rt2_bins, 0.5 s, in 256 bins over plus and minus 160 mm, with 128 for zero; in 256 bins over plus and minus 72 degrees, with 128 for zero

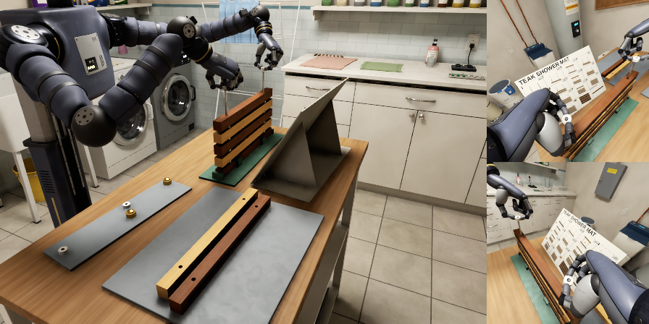R 564 -57 275, -9 38 -92, 97 23 0, 6, tips 18 32 106, 19 61 108, 6 45 62, -11 43 56, -22 42 51. L 644 205 275, -23 -31 -92, -80 59 0, 6, tips 17 -31 107, 18 -60 109, 7 -45 62, -10 -43 56, -22 -42 51. Base. Camera 785 -1032 550, -15 88 -46, 99 17 -1

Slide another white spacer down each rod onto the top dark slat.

0 128 128 74 128 128 128 255 128 128 128 128 128 128 128 128 128 128 128 128 128 128 128 127 128 74 128 128 128 255 128 128 128 128 128 128 128 128 128 128 128 128 128 128 128 128 128 128
